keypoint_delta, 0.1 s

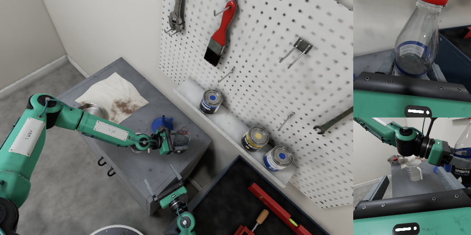R 31 939 224, -53 9 85, 85 0 53, 110. L 133 968 393, 91 34 23, 24 -1 -97, 65. Camera 1090, 9 88 46, 99 -11 0

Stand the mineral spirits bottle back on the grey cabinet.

R500500500500500499500499500 L500510499499499504501499495
